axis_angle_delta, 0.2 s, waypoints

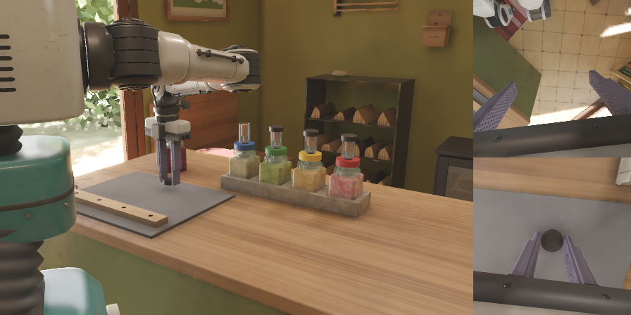R 507 -385 41, 0 0 -100, -84 -54 0, 37. L 316 197 289, 0 0 -100, 0 100 0, 128. Base. Camera -701 -144 439, 91 -33 -27, -34 -94 0

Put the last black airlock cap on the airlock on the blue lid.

right position: -0.3 -2.1 4.0; rotation: 0.00 0.00 1.00 1.0; gripper: 3.2
left position: 0.0 0.0 0.0
base: 0.0 0.0 0.0
